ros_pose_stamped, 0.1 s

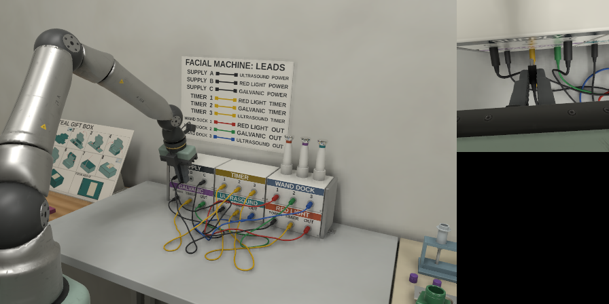R 645 108 116, 35 3 -94, 11 -99 1, 10. Base. Camera -280 -630 509, 82 51 -25, 53 -84 4
pose: {position: {x: 0.6448, y: 0.1082, z: 0.1160}, orientation: {x: -0.983, y: -0.054, z: -0.177, w: 0.006}}
gripper: {position: 0.0102}
base: {forward: 0.0000, left: 0.0000, turn_left: 0.000}

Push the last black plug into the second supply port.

pose: {position: {x: 0.6501, y: 0.1085, z: 0.1140}, orientation: {x: -0.983, y: -0.050, z: -0.179, w: 0.004}}
gripper: {position: 0.0002}
